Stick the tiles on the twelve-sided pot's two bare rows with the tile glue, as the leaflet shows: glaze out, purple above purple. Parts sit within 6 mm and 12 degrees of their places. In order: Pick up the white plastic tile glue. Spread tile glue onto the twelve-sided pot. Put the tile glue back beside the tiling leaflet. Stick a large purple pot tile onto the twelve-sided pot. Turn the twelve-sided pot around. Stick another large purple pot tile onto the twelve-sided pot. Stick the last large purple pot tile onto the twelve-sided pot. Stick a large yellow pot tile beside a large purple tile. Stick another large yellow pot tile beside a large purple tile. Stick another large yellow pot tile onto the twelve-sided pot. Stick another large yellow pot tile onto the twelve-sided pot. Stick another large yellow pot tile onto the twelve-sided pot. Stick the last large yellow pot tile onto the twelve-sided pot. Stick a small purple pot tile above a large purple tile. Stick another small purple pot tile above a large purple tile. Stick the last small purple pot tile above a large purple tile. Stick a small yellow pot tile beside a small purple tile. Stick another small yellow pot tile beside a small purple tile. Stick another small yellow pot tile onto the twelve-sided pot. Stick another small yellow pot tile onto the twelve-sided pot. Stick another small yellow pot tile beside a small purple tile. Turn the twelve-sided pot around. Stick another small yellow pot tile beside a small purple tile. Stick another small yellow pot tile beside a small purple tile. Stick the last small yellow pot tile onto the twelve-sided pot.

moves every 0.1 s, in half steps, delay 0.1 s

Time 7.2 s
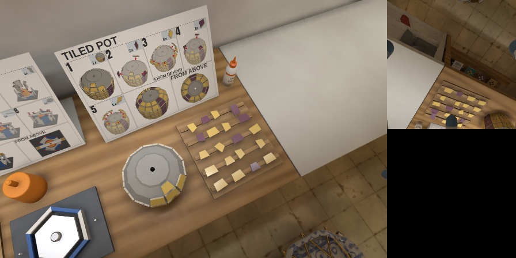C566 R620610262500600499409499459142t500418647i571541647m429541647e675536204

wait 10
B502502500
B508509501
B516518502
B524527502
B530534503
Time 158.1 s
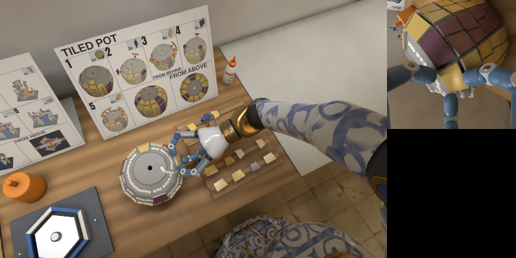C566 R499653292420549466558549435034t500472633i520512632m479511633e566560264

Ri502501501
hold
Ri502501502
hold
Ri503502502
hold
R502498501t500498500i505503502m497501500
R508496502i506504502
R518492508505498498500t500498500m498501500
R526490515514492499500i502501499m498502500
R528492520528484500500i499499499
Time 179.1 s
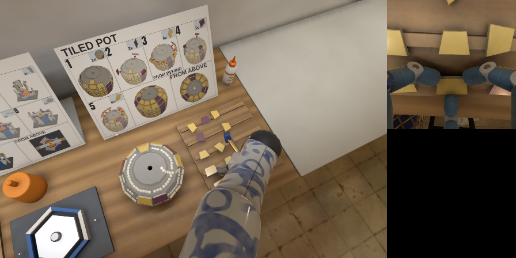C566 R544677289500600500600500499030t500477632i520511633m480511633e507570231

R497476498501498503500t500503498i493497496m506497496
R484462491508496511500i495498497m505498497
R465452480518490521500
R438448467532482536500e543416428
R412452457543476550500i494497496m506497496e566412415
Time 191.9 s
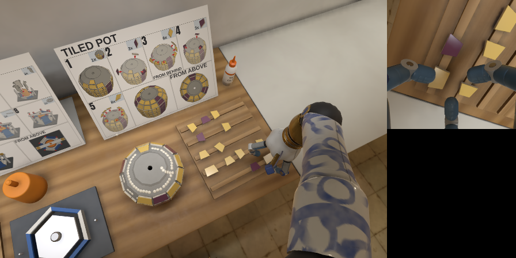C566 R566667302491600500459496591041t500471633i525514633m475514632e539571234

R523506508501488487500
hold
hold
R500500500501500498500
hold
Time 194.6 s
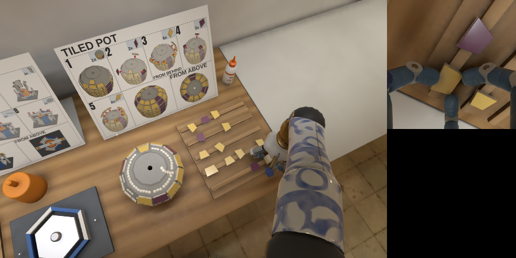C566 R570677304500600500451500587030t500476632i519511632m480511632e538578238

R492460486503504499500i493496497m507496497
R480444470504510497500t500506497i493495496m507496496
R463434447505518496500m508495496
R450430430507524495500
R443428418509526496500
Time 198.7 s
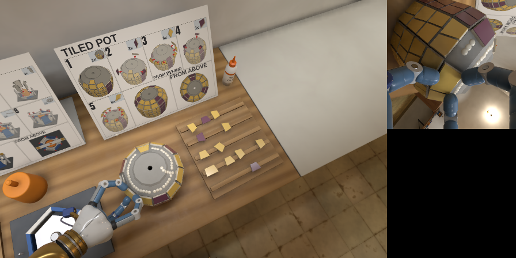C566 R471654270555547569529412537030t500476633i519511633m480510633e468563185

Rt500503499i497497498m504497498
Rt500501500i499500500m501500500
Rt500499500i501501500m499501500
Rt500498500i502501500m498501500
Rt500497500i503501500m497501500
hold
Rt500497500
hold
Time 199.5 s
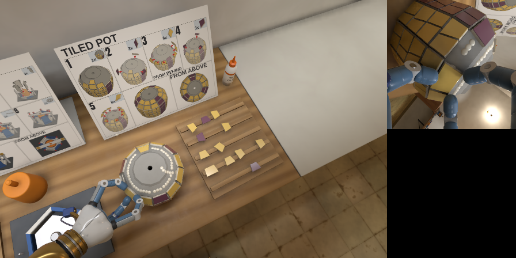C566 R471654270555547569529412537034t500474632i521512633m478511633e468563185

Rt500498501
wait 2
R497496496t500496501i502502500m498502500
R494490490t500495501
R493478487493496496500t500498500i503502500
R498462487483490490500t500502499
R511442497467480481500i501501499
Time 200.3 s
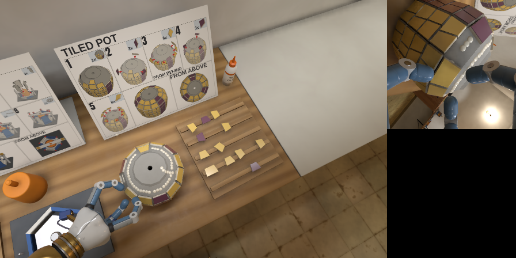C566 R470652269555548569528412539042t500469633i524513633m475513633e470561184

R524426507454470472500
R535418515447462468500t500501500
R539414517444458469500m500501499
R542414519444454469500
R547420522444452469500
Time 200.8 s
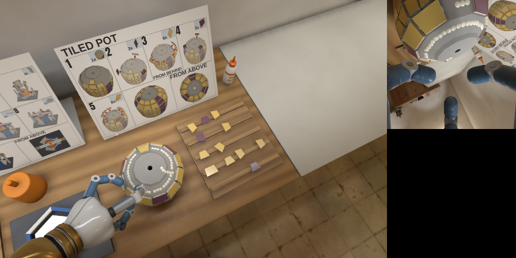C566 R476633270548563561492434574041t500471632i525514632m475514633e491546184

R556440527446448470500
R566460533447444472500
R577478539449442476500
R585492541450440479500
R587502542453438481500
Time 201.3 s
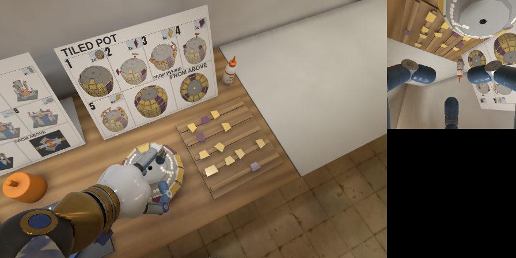C566 R489619276539578549445477580041t500472632i525514632m475515632e509540184

R581512539455434482500
R569530532458432485500
R554552526458432488500
R539570520461430492500
R531584515463428493500
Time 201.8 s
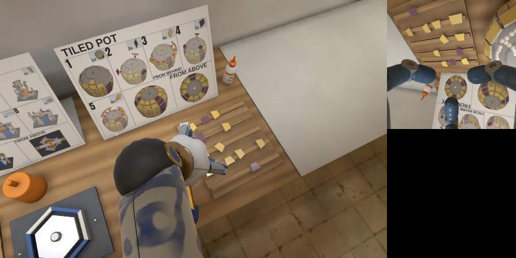C566 R509624286527590534408514536041t500472632i525514632m475515632e515541193

R529590514465426497500
R529592514466426499500
R529592514469424503500
R527590513472424505500
R527586513477428508500
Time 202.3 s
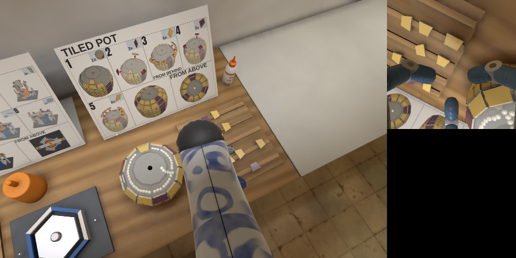C566 R518650290512598513410516459041t500472632i525514632m475515632e520549211

R524578511481434510500
R518560508485450510500
R510538506492468507500
R506518501496484503500
hold
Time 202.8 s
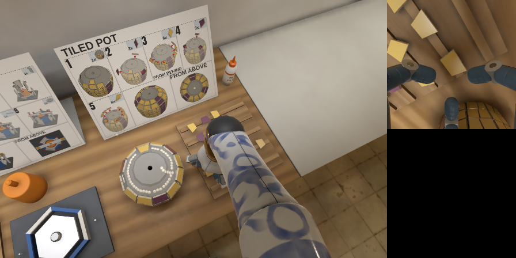C566 R523668292500600500443500418041t500472632i525514632m475515632e530560225

R500500500
hold
R500500500
R500508500
R499516502
R499528502
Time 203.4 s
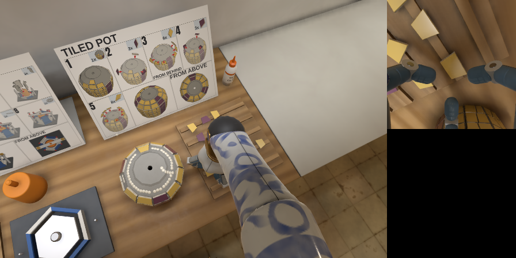C566 R523668292500600500444500417041t500472632i525514632m475515632e530561226

R499534502
R499532502
R499522502
R500510500
hold
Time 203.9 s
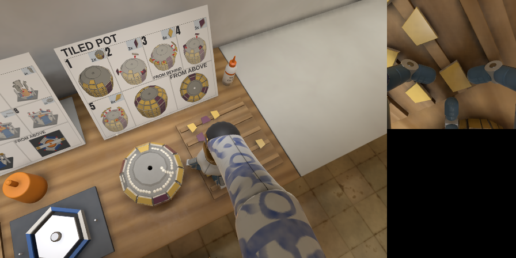C566 R523676293500600500444500417041t500472632i525514632m475515632e530564229

hold
Rt500503500i498499500m502499500
R501500498t500505500i496497500m504498500
hold
Rt500504500i496498500m504498500
Ri496498500m504497500
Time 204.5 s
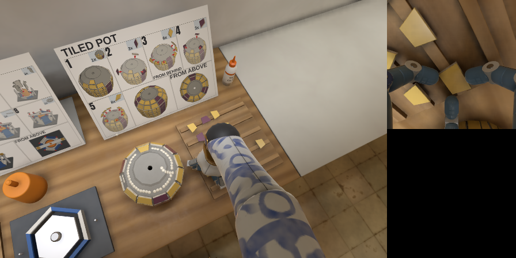C566 R523677292500600500444500417034t500476632i522512632m478513632e530564229

Rt500502500i496498500m504497500
Rt500499500i498499500m501499500
Rt500500499i497499498m503499498
R502500501t500503497i495497496m505497496
R502492501t500504497i493496495m507496495
R500478500500502500500
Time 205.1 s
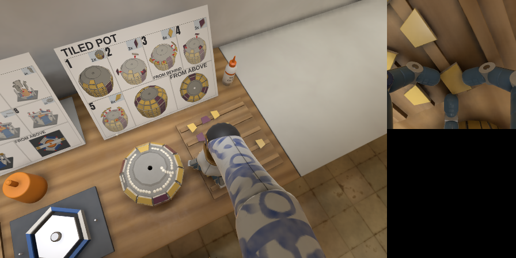C566 R523677292500600500444500417030t500477632i520511632m480511632e530564229

R494454499501508498500i493496496m507496496
R488432498502516497500
R478410494504526493500
R470396492505536491500
R465388489508544491500
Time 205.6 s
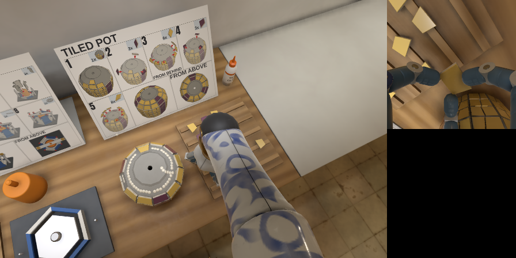C566 R520660292504600502433504426030t500476632i520511632m480511632e527557222

R465384489509548489500
R462380490509548489500
R459384491510548490500
R450398488513548489500
R438416484513548489500
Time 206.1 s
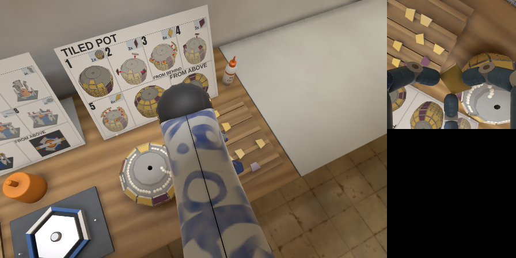C566 R510629289515599507409517462030t500476632i520511632m480511632e518548209

R416446478514548492500
R399474475516548493500
R389494472518546489500
R388510471520546486500
R397534474528544479500
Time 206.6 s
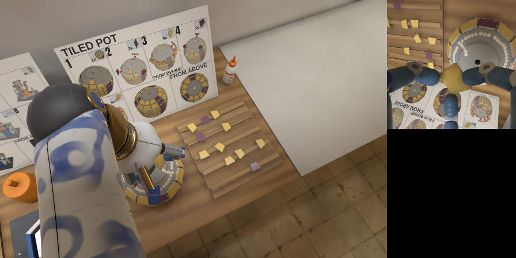C566 R486620283529595512404528508030t500476632i520511632m480511632e507548204

R413558479536542469500
R428580480541538459500
R438594484547536453500
R444596485552530453500
R451590486550524459500
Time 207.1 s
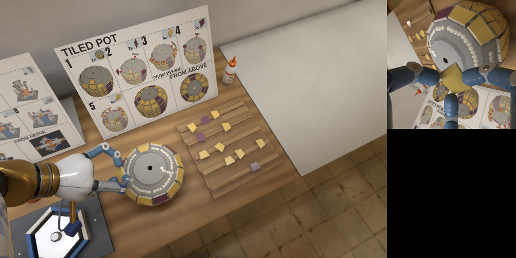C566 R468636278561576524425545549030t500476632i520511632m480511632e480563205

R465568489538516469500
R478546494525510480500
R492522498515504490500
R498508499
hold
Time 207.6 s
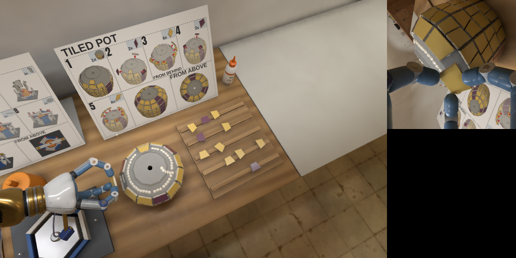C566 R460651277582548533446543572030t500476632i520511632m480511632e461585205

hold
R505504503
R513508505500502500500
R518512508502504501500
R520514509
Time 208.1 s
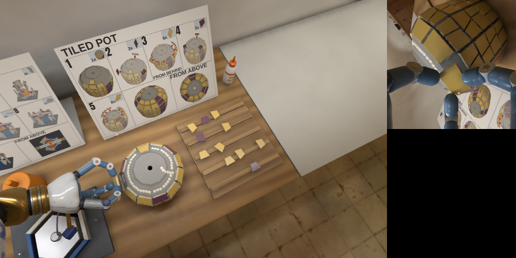C566 R462652277582548532446543573030t500476632i520511632m480511632e461585205

R517512507
R511506504
hold
R502500501
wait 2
R502500501501502498500t500503499i497498499m503498499
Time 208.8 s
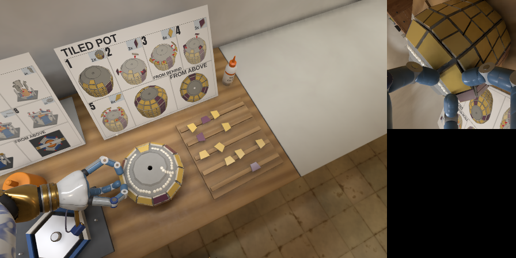C566 R465654278582548532447542573030t500476632i520511632m480511632e462585206

Rt500501500i499500500m501500500
Rt500499500i501500500m499501500
Rt500498500i502501500m498501500
Rt500497500i503501500m497501500
Rm498501500
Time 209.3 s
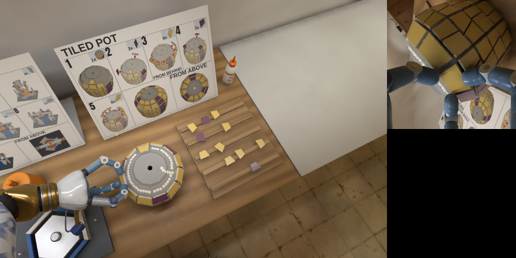C566 R465654278582548531448542574030t500476632i520511632m480511632e462586206

Ri503502501
hold
hold
R500500500
Ri502502502
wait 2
R495496497t500503499i499500500m502499499
R490490494499498502500t500505499i496498499m505498498
R492472493492496507500t500506497i493496496m508496496
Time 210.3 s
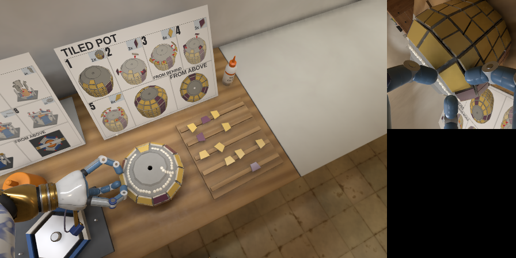C566 R464654278582548531447542574035t500474632i522513632m478512632e462586206

R506452497482494515500t500500501i500500501m499501501
R534430505466486527500m497502502
R559410513455478539500t500497502
R576398515451472546500
R585398516452468549500
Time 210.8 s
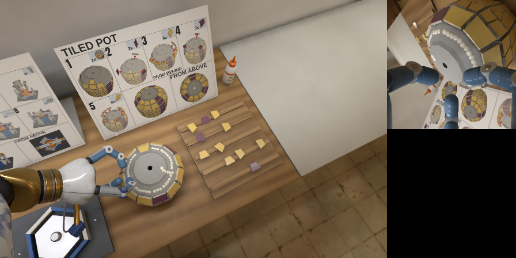C566 R471637279564573525428544553033t500475633i521512633m479512632e476566205

R593412518455466543500
R601430520461464537500
R611458523469462526500
R620480524478460515500
R626492525481458510500
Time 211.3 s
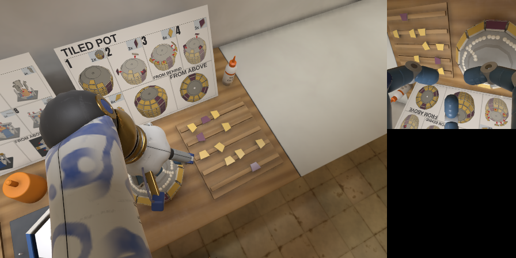C566 R497620284529595511405528511033t500475633i521512633m479512633e507547203

R629498524483458506500
R626504525485458506500
R620512524487458507500
R607534521486456508500
R591562517486456508500
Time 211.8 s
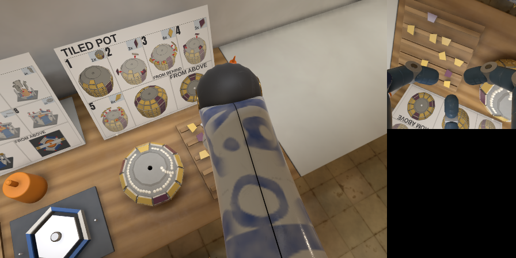C566 R529621290518598507406519470033t500475633i521512633m479512633e522546205

R575588514489456508500
R565606511491458508500e531528543
R560614511492458509500
R558614512492456509500
R556610511495458509500
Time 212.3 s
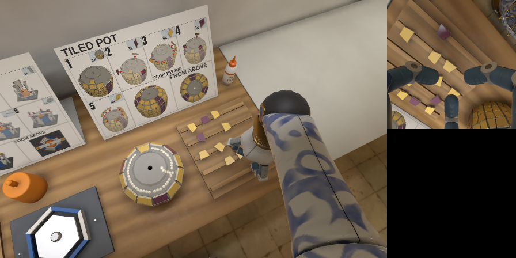C566 R548647293507600502425506434033t500475633i521512633m479512633e532553216

R550602510497462510500
R537578507498470508500
R525550505500480504500
R511524501
R502508501500498500500
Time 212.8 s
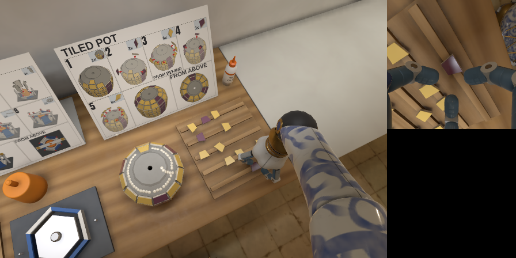C566 R558668295500600500445500416033t500475633i521512633m479512633e544564226

R500500500
hold
R500500500
R499508502
R497518501
R496528503
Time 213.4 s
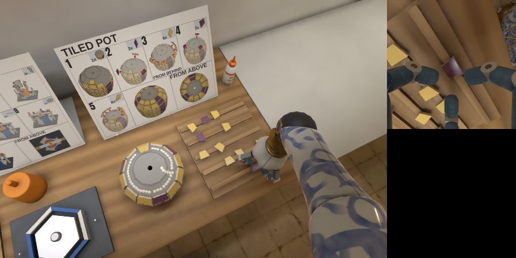C566 R558668295500600500445500416033t500475633i521512633m479512633e545565227

R496534503
R498532503
R499524502
hold
hold
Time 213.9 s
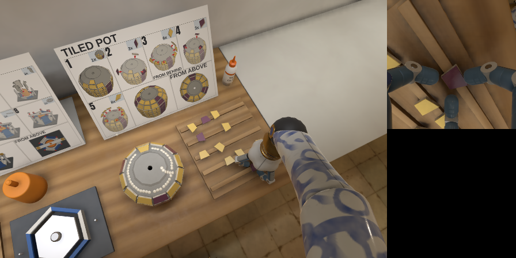C566 R557676296500600499445499417033t500475633i521512633m479512633e545569230

hold
R501500498501502498500t500506500i495497500m504497500
hold
R501500498500502500500m504497500
Rt500503500i495497500m505498500
